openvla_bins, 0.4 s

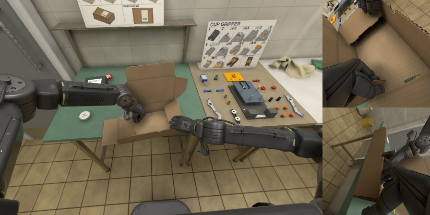R 93 88 613, 12 10 99, -97 -20 13, 68, tips 12 0 104, 19 84 105, 3 79 105, -11 79 102, -23 79 90. L -123 67 684, -32 66 68, -86 10 -51, 0, tips 15 -30 104, 18 -41 105, 4 -42 104, -10 -41 102, -23 -39 92. Base. Camera 1435, 0 -64 -77

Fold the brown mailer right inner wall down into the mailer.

128 125 131 109 115 122 215 128 128 128 126 125 129 128 128 128 128 128 128 128 128 128 128 128 128 128 128 128 0 128 128 128 128 128 128 128 128 128 128 128 128 128 128 128 128 128 128
